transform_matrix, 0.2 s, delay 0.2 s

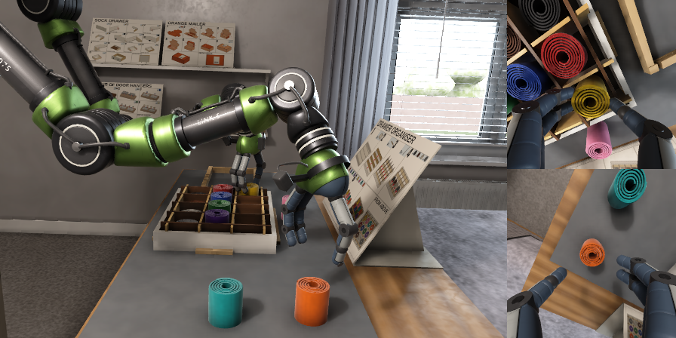R 718 -342 137, 0 0 -100, -60 80 0, 72, tips 0 -45 145, 12 44 147, -12 44 147. L 610 167 86, 0 -1 -100, 57 82 -1, 48, tips 0 33 145, 12 -32 146, -12 -32 147. Base. Camera 607 -985 415, 1 97 -24, 100 0 4
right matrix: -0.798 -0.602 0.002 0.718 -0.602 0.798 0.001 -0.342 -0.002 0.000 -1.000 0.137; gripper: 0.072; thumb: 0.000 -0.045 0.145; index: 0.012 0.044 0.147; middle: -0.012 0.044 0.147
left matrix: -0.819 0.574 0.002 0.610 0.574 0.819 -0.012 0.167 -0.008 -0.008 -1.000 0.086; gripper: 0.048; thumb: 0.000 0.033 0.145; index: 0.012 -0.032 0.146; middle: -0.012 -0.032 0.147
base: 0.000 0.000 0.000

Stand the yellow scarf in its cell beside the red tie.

right matrix: -0.798 -0.602 0.002 0.718 -0.602 0.798 0.000 -0.342 -0.002 -0.001 -1.000 0.137; index: 0.012 0.045 0.147
left matrix: -0.819 0.574 0.001 0.610 0.574 0.819 -0.011 0.167 -0.007 -0.009 -1.000 0.083; gripper: 0.050; thumb: 0.000 0.035 0.145; index: 0.012 -0.034 0.146; middle: -0.012 -0.034 0.147
